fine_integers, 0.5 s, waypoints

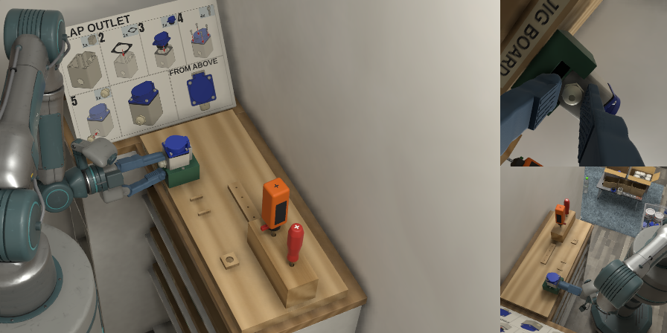R 462 224 89, 99 -16 -1, 8 43 90, 25. Base. Camera -154 -936 1503, 41 54 -74, 82 -57 4
46232,22392,8924,9765,13093,7439,2456,0,0,0

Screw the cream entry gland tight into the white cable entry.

46345,22557,8724,8157,13874,5782,2455,33,-9,-3
